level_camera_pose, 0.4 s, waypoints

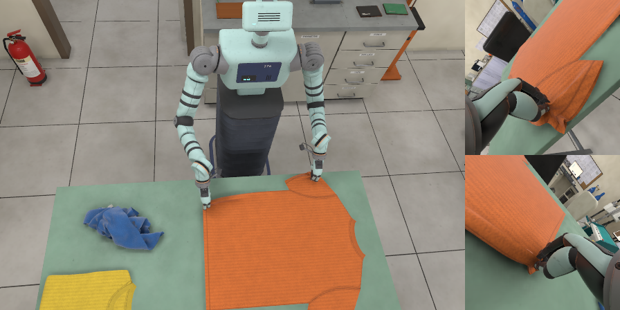R -30 1444 556, 0 100 0, 10 0 -99, 0, tips 13 37 102, 17 48 105, 3 45 104. L 472 1443 704, 0 100 0, -9 0 100, 0, tips 14 -41 101, 19 -48 105, 6 -45 104. Base. Camera 2289, 5 87 49, 100 -6 0
R492861389500600500510500401000t500500500i500500500m500500500 L618861426500600500491500600000t500500500i500500500m500500500 B500500500

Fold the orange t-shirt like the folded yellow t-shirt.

R492857390500600500510500401000t505530480i498475487m501492495 L618857427t504473482i497524487m499511494
